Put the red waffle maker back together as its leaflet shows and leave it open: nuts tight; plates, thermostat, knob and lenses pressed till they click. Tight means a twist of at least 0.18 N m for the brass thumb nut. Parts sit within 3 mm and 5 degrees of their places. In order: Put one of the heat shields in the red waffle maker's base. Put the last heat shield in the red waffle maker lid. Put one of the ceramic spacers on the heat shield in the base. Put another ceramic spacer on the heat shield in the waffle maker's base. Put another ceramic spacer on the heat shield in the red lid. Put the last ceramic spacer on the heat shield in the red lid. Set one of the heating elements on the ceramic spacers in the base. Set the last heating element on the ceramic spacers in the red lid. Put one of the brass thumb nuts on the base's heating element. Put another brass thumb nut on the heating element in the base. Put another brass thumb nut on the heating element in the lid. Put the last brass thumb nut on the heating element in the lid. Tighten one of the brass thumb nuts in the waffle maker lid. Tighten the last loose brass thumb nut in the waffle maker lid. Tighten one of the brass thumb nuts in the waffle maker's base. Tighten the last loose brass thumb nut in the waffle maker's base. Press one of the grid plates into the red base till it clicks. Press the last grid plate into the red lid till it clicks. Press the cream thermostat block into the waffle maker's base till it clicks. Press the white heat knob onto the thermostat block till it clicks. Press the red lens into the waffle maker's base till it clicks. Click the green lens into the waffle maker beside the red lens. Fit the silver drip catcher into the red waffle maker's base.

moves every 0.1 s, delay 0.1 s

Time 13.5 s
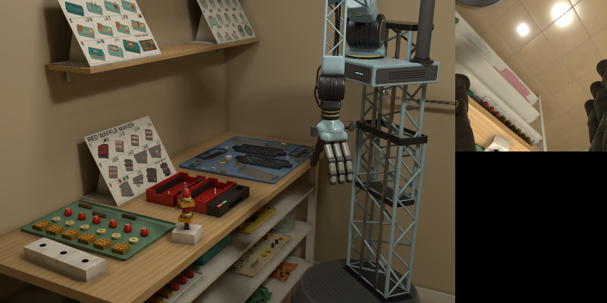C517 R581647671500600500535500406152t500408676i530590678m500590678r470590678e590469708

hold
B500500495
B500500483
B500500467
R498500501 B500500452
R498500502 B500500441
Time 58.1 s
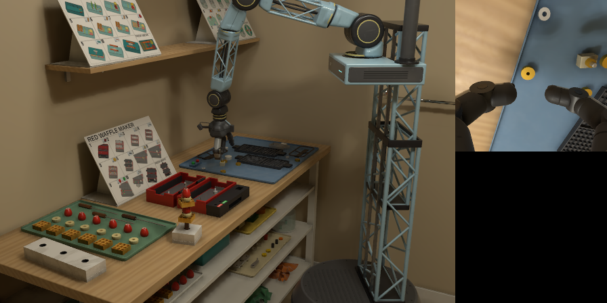C517 R490685838501599510514490598032t500471657i530625657m500527661r470624657e516507810

R504500566501486500500
R504500566501486500500
R504499564500486500500
R505499565500486500500
R505500566500486500500
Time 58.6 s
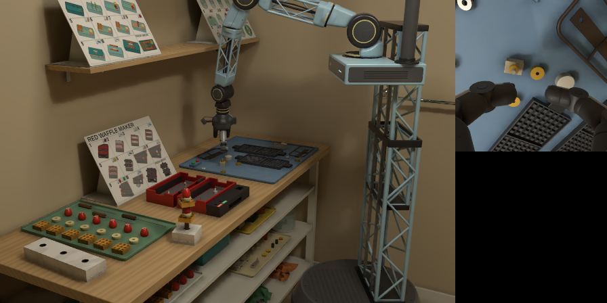C517 R492685871499599511489489599032t500471657i530625657m500527661r470624657e521508839

R505501565500486501500
R504501564500485501500
R505501565501485501500
R504503565501486500500
R504507563500487500500
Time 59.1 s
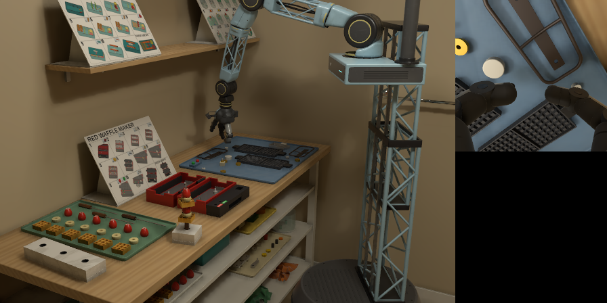C517 R494686905496599511463488592032t500471657i530625657m500527661r470624657e532513867

R504516556500488501500
R504524545500490501500
R503527525501494501500
R500523509
R499513500
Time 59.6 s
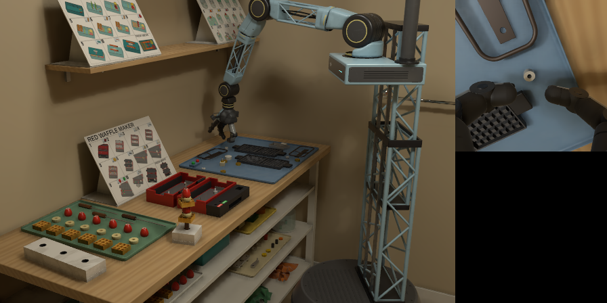C517 R495696927494599510448489584032t500471657i530625657m500527661r470624657e540527882

R500505499
hold
hold
hold
hold
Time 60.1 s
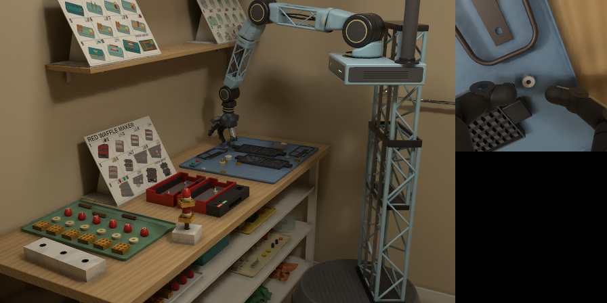C517 R495698927494599511448488585032t500471657i530625657m500527661r470624657e540528882

hold
R501499500
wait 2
R500500499
hold
R500503499t500504500m500496499
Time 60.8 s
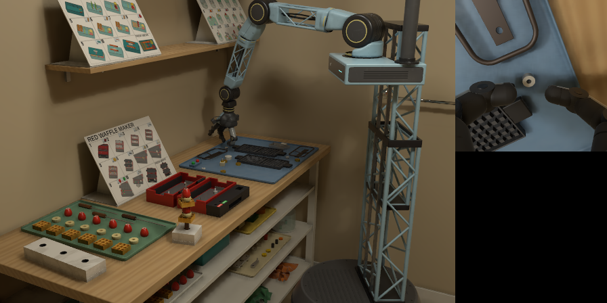C517 R495698927494599511448488585032t500471657i530625657m500527661r470624657e540528881

R500510500t500505500m500494499
R500515500
R500516500t500503500m500495500
R500511500t500503500m500495500
Rm500495500
